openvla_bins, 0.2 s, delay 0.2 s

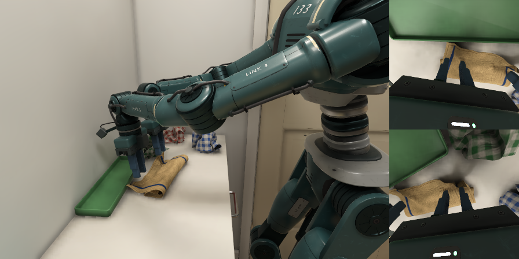R -122 73 930, 15 95 28, 30 -31 90, 25. L -166 125 786, 16 95 26, 29 -30 91, 25. Base. Camera 1208, 0 -95 -32

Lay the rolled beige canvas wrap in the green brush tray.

129 127 128 128 128 129 82 129 128 127 128 128 129 82 128 128 128
